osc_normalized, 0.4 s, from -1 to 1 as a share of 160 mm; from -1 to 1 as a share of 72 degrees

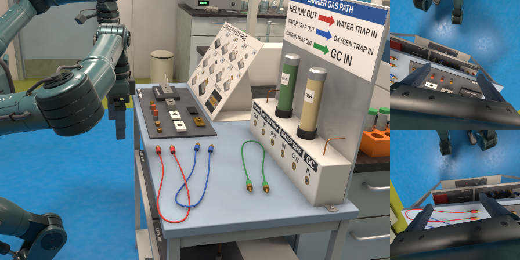R 392 -142 124, 0 0 -100, 0 100 0, 110. L 431 214 189, 0 0 -100, 0 100 0, 110. Base. Camera 257 -1026 512, 33 85 -41, 94 -34 5

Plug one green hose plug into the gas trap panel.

[0.000, 0.000, 0.000, 0.000, 0.000, 0.000, -1.00, 0.000, 0.000, 0.000, 0.000, 0.000, 0.000, -1.00, 0.469, 0.348, 0.100]
